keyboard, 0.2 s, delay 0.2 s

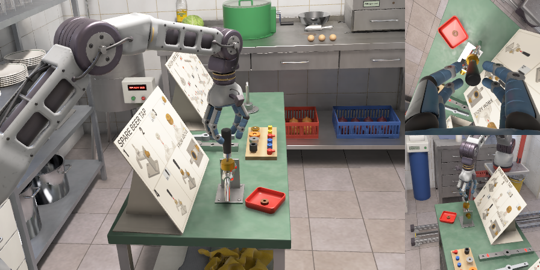R 30 549 1216, -1 100 0, -89 -1 -45, 36, tips 19 -26 147, 18 26 147, -18 27 146, -18 -27 146. Camera 754, -3 41 91, 100 7 0

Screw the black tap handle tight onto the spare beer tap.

> x17 thumb 0 3 0 index 0 -4 0 middle 0 -3 0 ring 0 4 0
